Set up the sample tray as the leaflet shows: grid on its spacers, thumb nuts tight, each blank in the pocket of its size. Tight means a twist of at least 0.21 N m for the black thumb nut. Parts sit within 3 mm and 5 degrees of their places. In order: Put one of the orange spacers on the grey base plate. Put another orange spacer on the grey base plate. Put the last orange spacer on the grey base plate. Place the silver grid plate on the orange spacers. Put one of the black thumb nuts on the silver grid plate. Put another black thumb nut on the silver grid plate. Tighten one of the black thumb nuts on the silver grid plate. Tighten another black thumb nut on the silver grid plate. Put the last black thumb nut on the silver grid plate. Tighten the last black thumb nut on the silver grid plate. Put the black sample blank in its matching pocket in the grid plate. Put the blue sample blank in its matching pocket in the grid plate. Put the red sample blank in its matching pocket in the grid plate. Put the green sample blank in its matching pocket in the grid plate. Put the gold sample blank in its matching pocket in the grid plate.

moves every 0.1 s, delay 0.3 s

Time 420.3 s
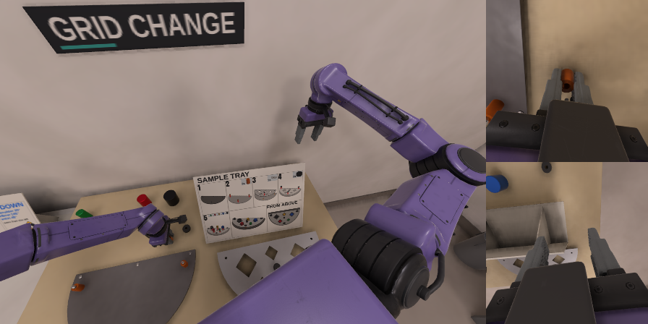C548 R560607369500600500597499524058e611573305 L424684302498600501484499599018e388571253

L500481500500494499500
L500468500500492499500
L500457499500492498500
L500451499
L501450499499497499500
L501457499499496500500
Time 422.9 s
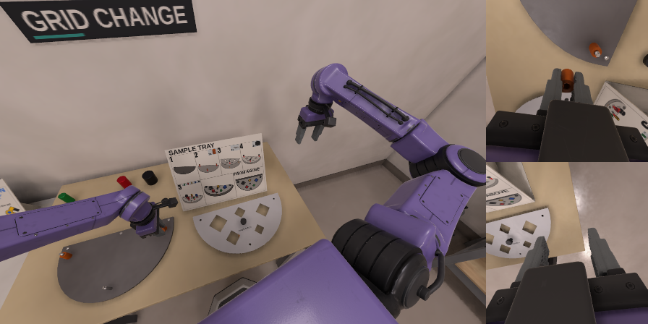C548 R561607369500600500597500524058e611573305 L424659302500600500470500595018e385557245

B467500491
B480500495
hold
hold
hold
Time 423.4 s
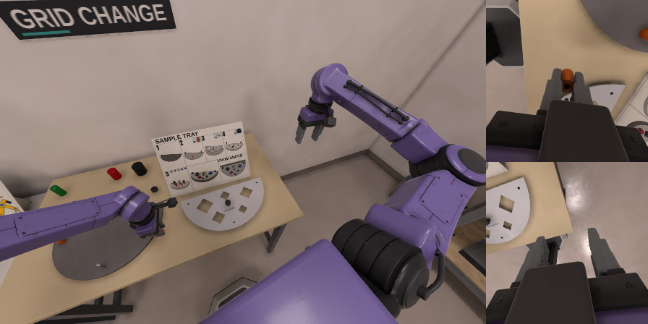C548 R561607369500600501597500524058e610573307 L424658302500600500470500595018e384557246

L500501501
hold
hold
hold
hold
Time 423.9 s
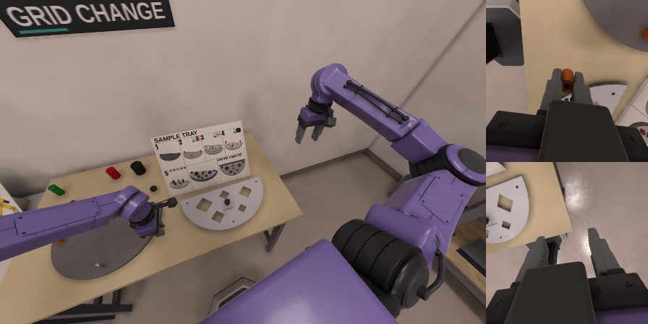C548 R561607368501600500597499524058e612573305 L425659302500600500470500595018e385557244

L491501497500499500500
L481501492500498500500
L466501485
L454501480500498500500
L444502476500497500500
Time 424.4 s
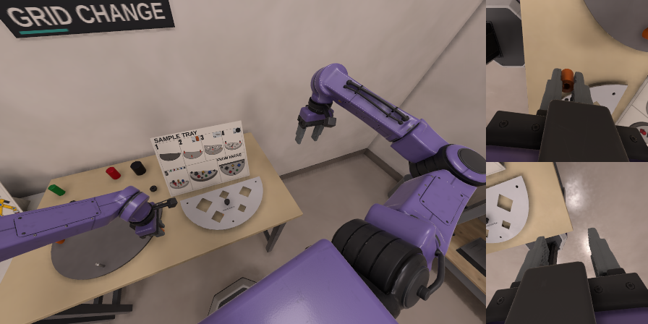C548 R561607369501600500597500524058e611573305 L424659301500600500469500595018e385557244

L438503474
L436503472499497500500
L435503472499497501500
L435503472499497501500
L435504472500497501500
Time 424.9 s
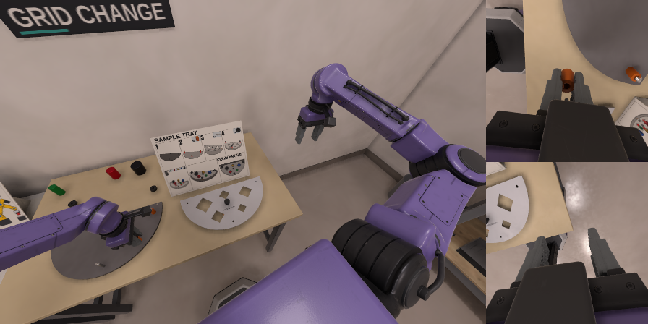C548 R561607369500600500597500524058e611573305 L401660292501600500466500594018e376557227

L438505474500497500500
L444508476500497500500
L459513482499497500500
L474517488
L488514495499498501500
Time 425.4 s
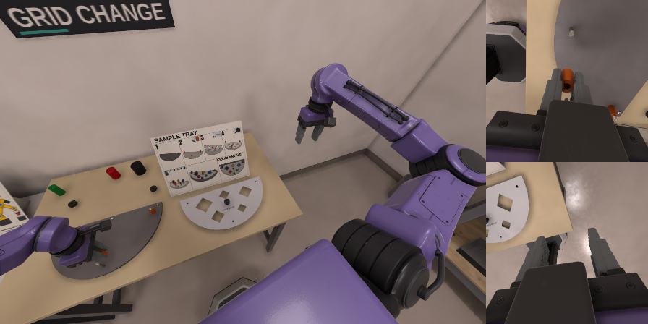C548 R561607369500600500597500524058e611573305 L376661282501600500462500592018e372561211

L495508498500499501500
hold
hold
hold
L500500500
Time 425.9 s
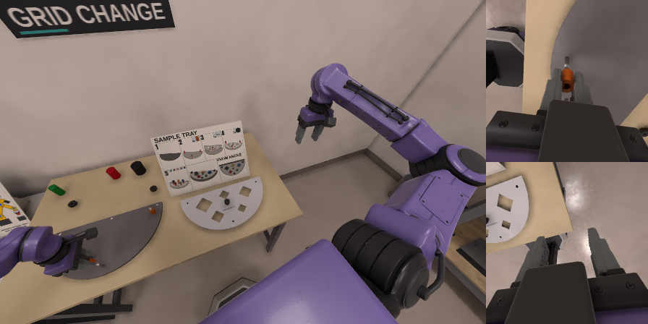C548 R561607369500600500597500524058e611573305 L369666279500600499460501592018e372563210

L500503500
L501507500
L501512500
L501513500
L500514500
L500514500
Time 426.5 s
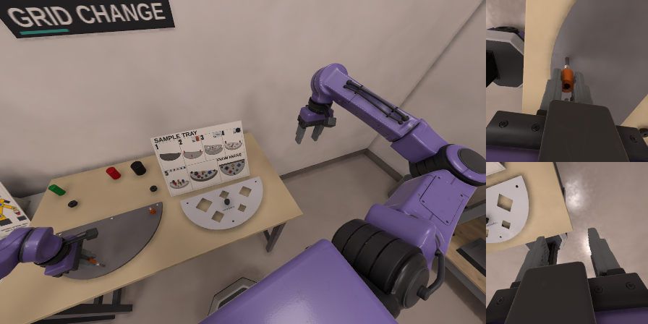C548 R561607369501600500597499524058e611573305 L369667278500600500460500592018e372563210

L500516500
L500519500
L500521500
L500521500
L500519500
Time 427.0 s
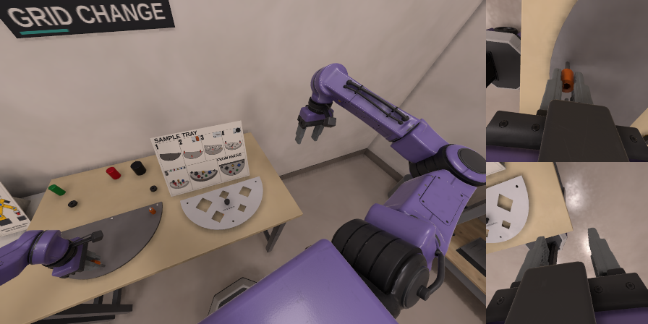C548 R561607369501600500597499524058e611573305 L369673279500600500460500592018e372566214

L500515500
L500510500
hold
hold
hold
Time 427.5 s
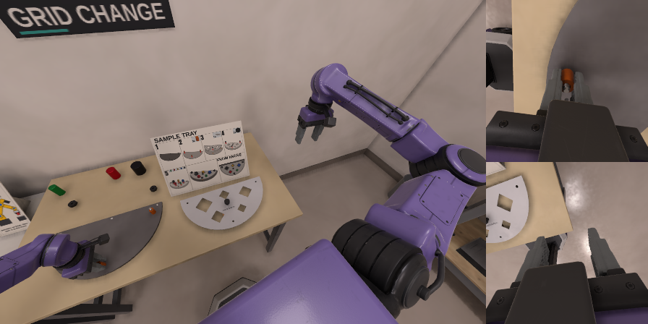C548 R561607369500600500597500524058e611573305 L369681279500600500460501592018e372570217

hold
L500501500500500500519
hold
hold
hold
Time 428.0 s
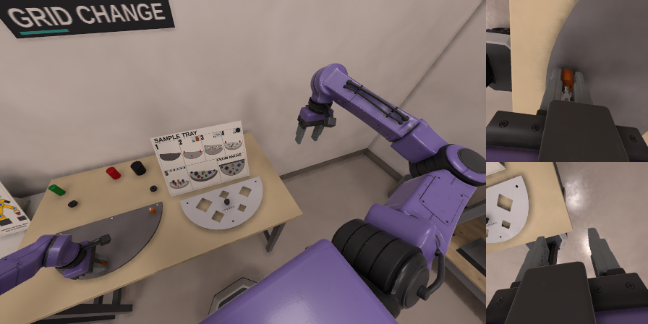C548 R561607369500600500597500524058e611573305 L369682279500600500460500592026e371570217

L500495499
L500486499
L501472501
L505459503
L516455509500496500500
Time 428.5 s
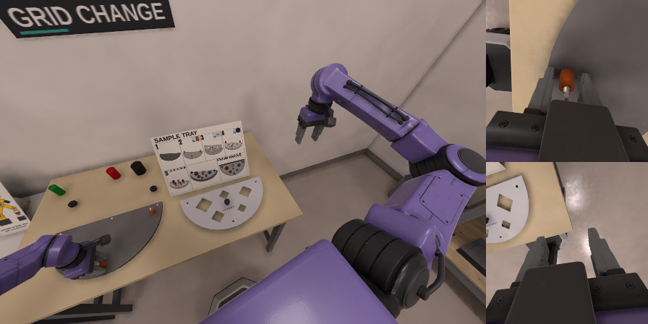C548 R561607369501600500597499524058e611573305 L369681279500600500460500592037e372570217

L533461518500490500500
L548474526500483500500
L557486532499479500500
L561495534499478499515
L562500535500478499500
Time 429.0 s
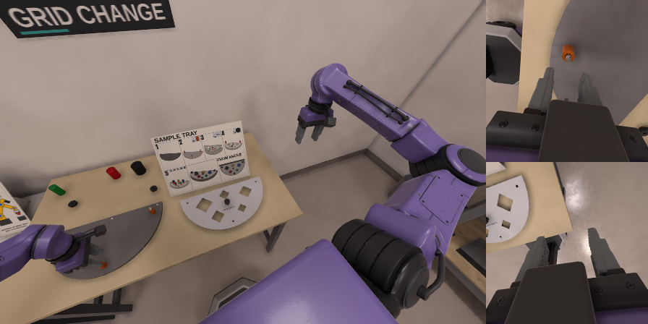C548 R561607369501600500597499524058e611573306 L375666282500600500454499589037e372563213

L563501534500478499500
L563501534501478499500
L563501534501478500500
L563502535501478500500
L563502535500477500500
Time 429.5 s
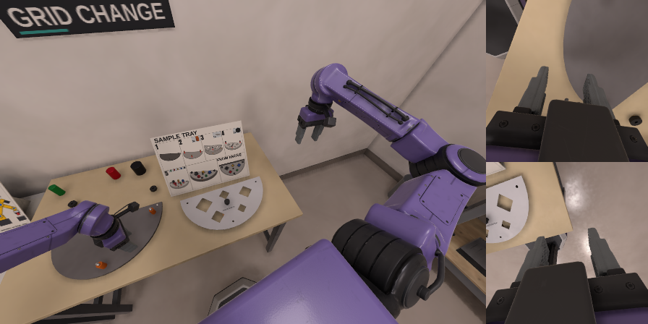C548 R561607369501600500597499524058e611573305 L402664297500600499427500569052e378561233

L563501535501477499500
L563501535501477499500
L563501535501478499500
L562501535501478499500
L562501535501478500500
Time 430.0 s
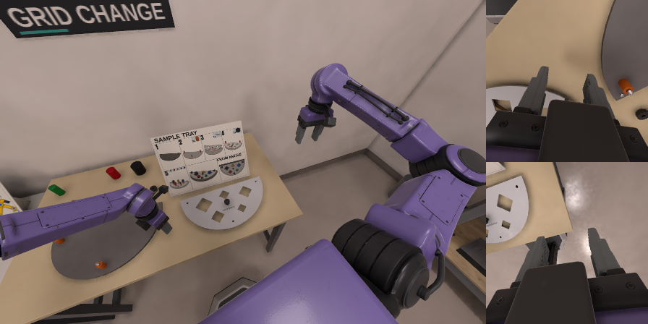C548 R561607369501600500597499524058e611573305 L425665309500600499411500545052e386563249

L562501535501478500500
L562502535500478500500
L562503535500478500500
L562503535501477500500
L560505534501477500500
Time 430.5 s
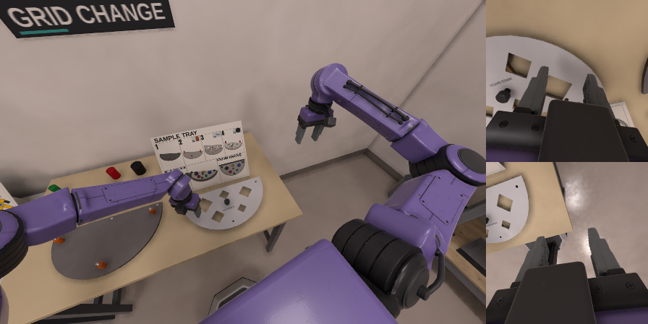C548 R561607369501600500597499524058e611573305 L450666323500600499401500516052e402568265

L557506532501477499500
L547509526501478499500
L534511520501478500500
L520511513501482500500
L509508507501488500500
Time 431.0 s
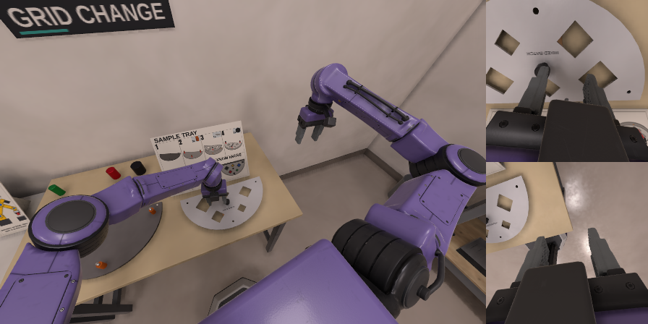C548 R561607369501600500597499524058e611573305 L476668337500600499402500481052e429579277

hold
L500501501
hold
hold
L499508501
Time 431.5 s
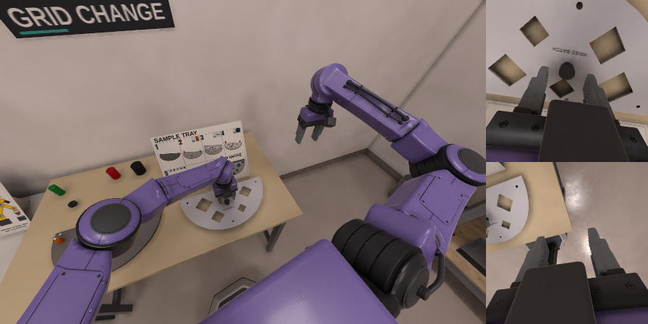C548 R561607369501600500597499524058e611573305 L482671341500600499406500465052e437583278

L499516501
L499523501
L499523501
L499520500
L500515499
L500509499
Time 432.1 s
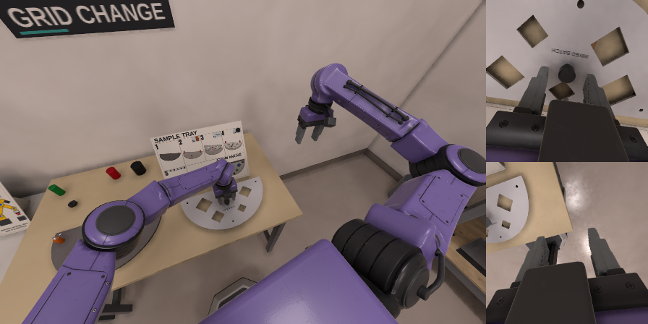C548 R561607369501600500597499524058e611573305 L482676341500600499406500465052e439587278

L500505500
hold
hold
hold
L500500500500500500460
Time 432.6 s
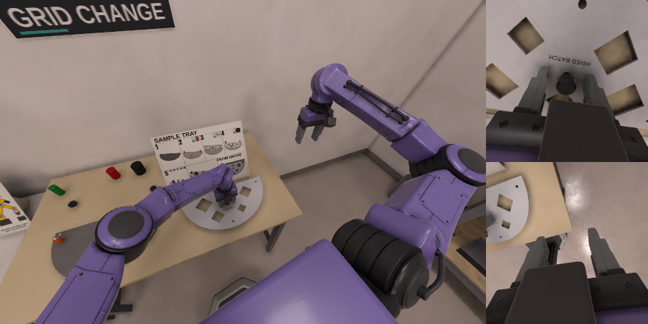C548 R561607369500600500597499524058e611573305 L482681341500600500406500465052e440590277

L500500499500500500460
L499500499500500500460
L499500499500500500490
L499499499500500500490
L500496500500500500490
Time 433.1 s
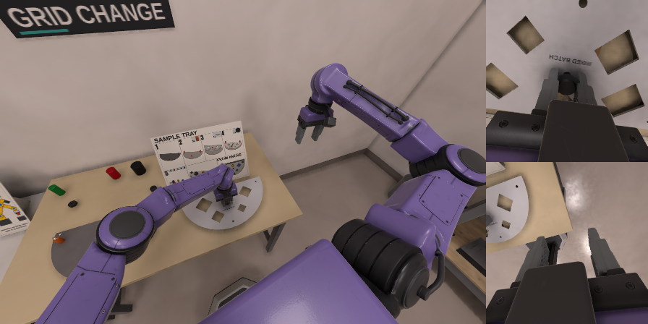C548 R561607369500600500597500524058e611573305 L482681341500600500406500465026e440590277

L500491500
L500482500
L500473500
L500468499e491474502
L500464499
L500466500
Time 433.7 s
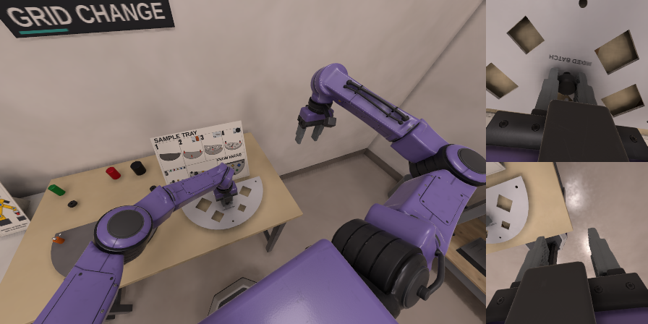C548 R561607369501600500597499524058e611573305 L482678341500600500406500465026e439587277

L500471500
L500481500
hold
hold
hold
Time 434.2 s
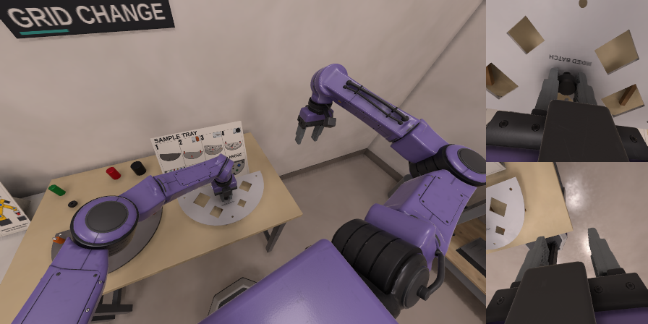C548 R561607369501600500597500524058e611573305 L482666341500600499406500465026e436579278

L491497496
L481497493
L467496488
L457496485
L450496482
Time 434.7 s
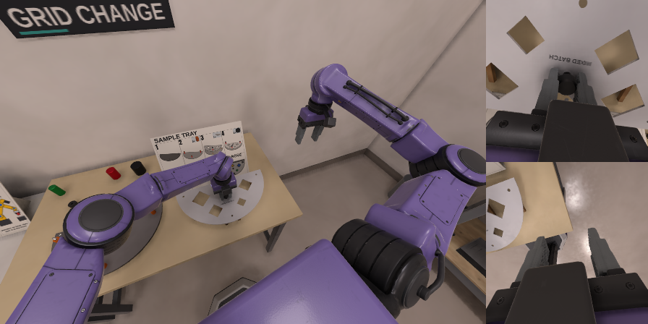C548 R561607369500600500597500524058e611573305 L479665340500600500406500465026e433578278

L447496481
L446496480
L445496480
L445496480
L444496480
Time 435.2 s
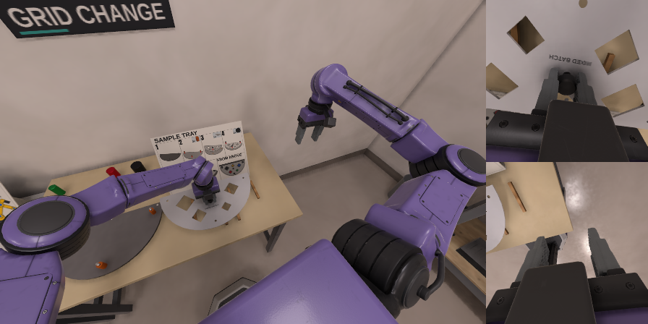C548 R561607369500600500597500524058e612573305 L463664335501600500406501465026e419574274

L445496480
L444496479
L445496479
L445496480
L445496480
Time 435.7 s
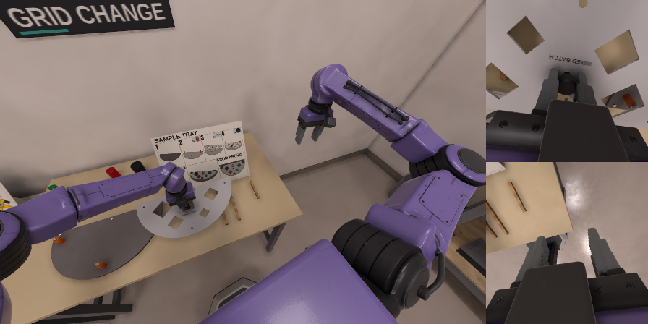C548 R561607369500600500597500524058e612573305 L438664326501600500406500466026e399569263

L445497480e475492471
L445496481
L446496480
L446496480
L446496480
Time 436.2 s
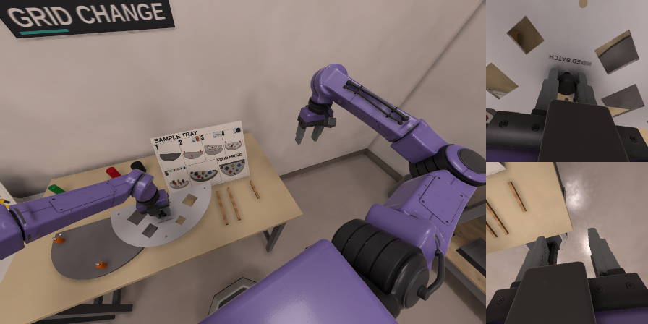C548 R561607369501600500597500524058e612573305 L418663319501600500406500466026e389567253

L445496480
L445496481
L445496481
L446496480
L446496480
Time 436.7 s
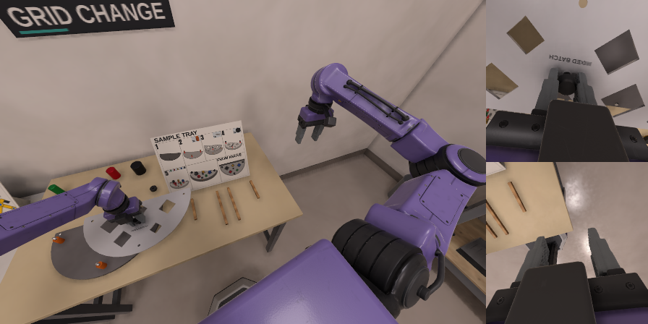C548 R561607369501600500597499524058e612573305 L394662311501600500406501466026e380565239

L446496480
L447498481
L451502482
L462508486
L476513491
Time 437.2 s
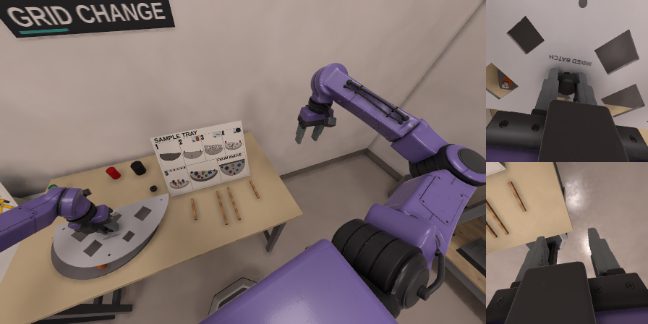C548 R561607369501600500597499524058e612573305 L372661303501600500406501466026e375566229

L488511496
hold
L499500500501500501500
hold
L501497499
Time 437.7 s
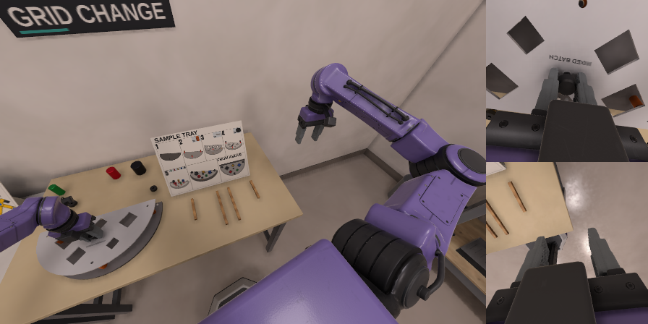C548 R561607369501600500597499524058e612573305 L361666299501600499406501465026e375569228

hold
hold
L502501499
L502505499
L502509499
L501510499
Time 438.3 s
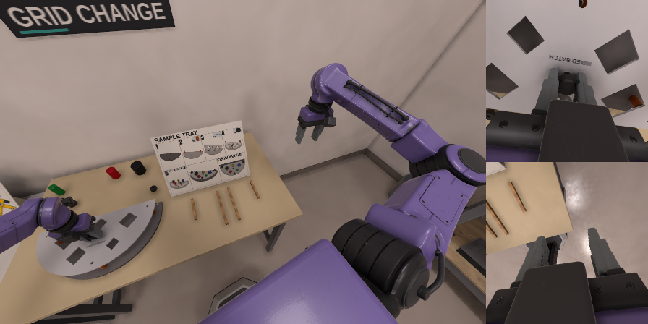C548 R561607369501600500597499524058e612573305 L361666299500600500406500465026e374569227

L501509500
L501508500
L501506500
L501504499
L501502498
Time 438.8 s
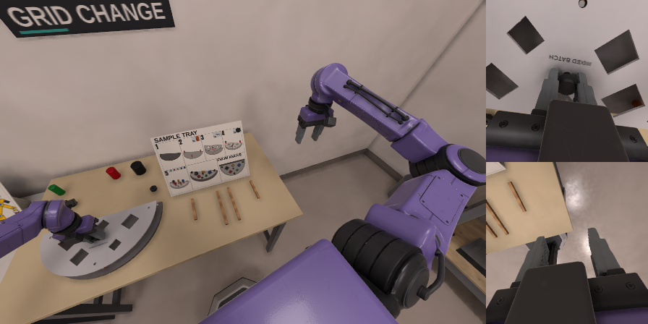C548 R561607369501600500597499524058e612573305 L362670299500600500406500465026e375572229

L501501497
L501500497
hold
L500500500
L500500502
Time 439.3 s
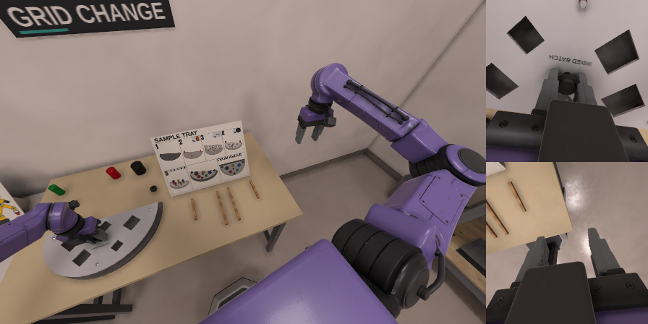C548 R561607369501600500597499524058e612573305 L362673299500600500406500465026e375572229

L499500503
hold
L501500501
L504498499
hold
hold
